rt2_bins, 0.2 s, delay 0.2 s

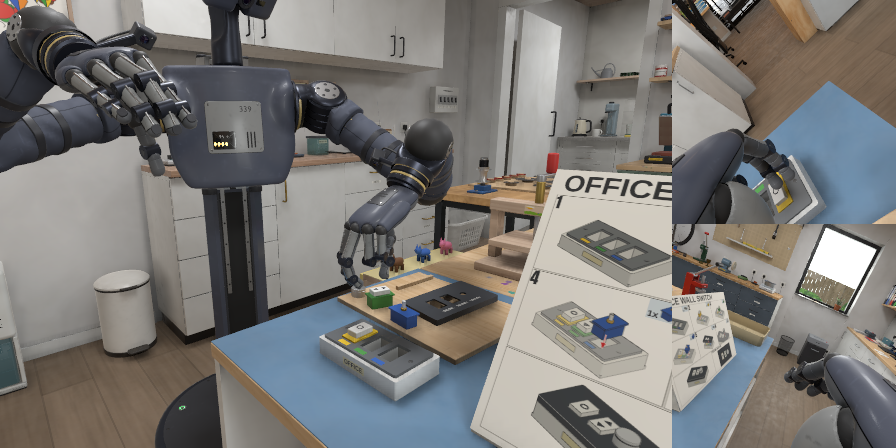R 638 -118 301, 28 43 -86, 86 28 42, 96, tips 15 -12 123, 21 106 124, 4 106 125, -13 107 122, -28 104 102. L 552 144 98, 3 -1 -100, -27 96 -2, 41, tips 15 -19 125, 24 -74 125, 7 -74 126, -10 -40 66, -21 -39 60. Base. Camera 1099 -92 315, -92 31 -23, 32 95 -2

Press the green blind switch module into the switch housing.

0 128 128 128 128 128 128 0 128 128 128 128 128 128 128 128 128 128 128 128 128 128 128 111 140 121 129 130 114 146 128 128 128 128 128 128 128 128 128 128 128 128 128 128 128 128 128 128
